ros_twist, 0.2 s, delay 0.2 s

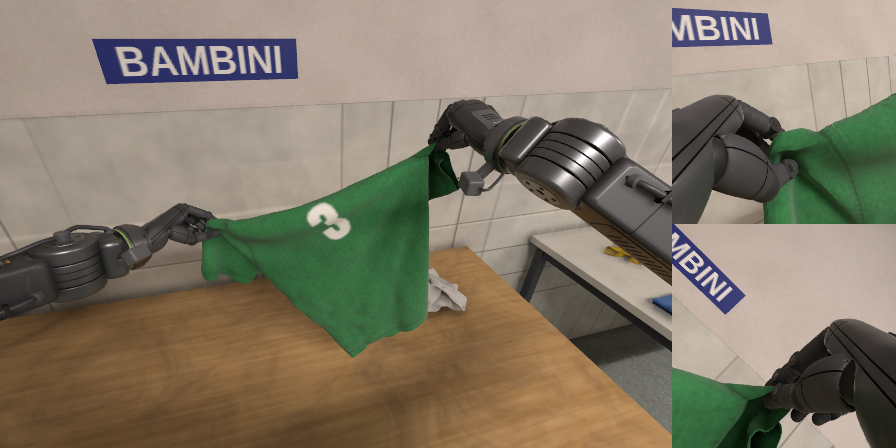R 629 -187 1367, 77 17 -61, 58 21 79, 0, tips 14 37 105, 19 45 106, 3 39 106, -11 38 102, -23 40 92. L 629 179 1213, 40 -67 -63, -83 2 -55, 0, tips 14 -43 100, 22 -48 105, 3 -47 104, -11 -44 102, -23 -46 92. Base. Head -3 30. Camera 145 -5 1510, 86 -5 -50, -5 -100 0

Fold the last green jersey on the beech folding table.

right_twist: {linear: {x: 0.038, y: -0.009, z: -0.086}, angular: {x: 0.05, y: 0.09, z: -0.05}}
right_gripper: {position: 0.000}
right_thumb: {thumb_x: 0.000, thumb_y: 0.000, thumb_z: 0.000}
right_index: {index_x: 0.000, index_y: 0.000, index_z: 0.000}
right_middle: {middle_x: 0.000, middle_y: 0.000, middle_z: 0.000}
right_ring: {ring_x: 0.000, ring_y: 0.000, ring_z: 0.000}
right_little: {little_x: 0.000, little_y: 0.000, little_z: 0.000}
left_twist: {linear: {x: 0.037, y: 0.025, z: 0.118}, angular: {x: 0.38, y: -0.31, z: 0.25}}
left_gripper: {position: 0.000}
left_thumb: {thumb_x: 0.000, thumb_y: 0.000, thumb_z: 0.000}
left_index: {index_x: 0.000, index_y: 0.000, index_z: 0.000}
left_middle: {middle_x: 0.000, middle_y: 0.000, middle_z: 0.000}
left_ring: {ring_x: 0.000, ring_y: 0.005, ring_z: 0.000}
left_little: {little_x: 0.000, little_y: 0.000, little_z: 0.000}
cmd_vel: {linear: {x: 0.000, y: 0.000}, angular: {z: 0.00}}
head: {pan: 0.00, tilt: 0.00}
